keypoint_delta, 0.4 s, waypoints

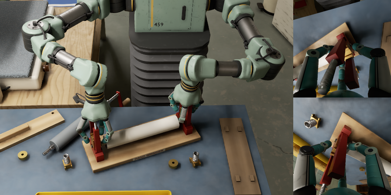R -152 1052 932, 2 98 -18, 93 5 36, 44, tips 0 -39 147, 22 14 145, -21 14 146. L 134 1050 1045, -8 98 16, 93 1 36, 45, tips 0 39 147, 23 -14 145, -22 -13 146. Base. Camera 1148, 0 68 73, 100 -1 0

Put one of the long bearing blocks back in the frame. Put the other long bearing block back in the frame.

R500492499493499499507500504t500505500i506503500m492504500 L500492500506501502494500497t500495500i507497501m493497500 B500500500
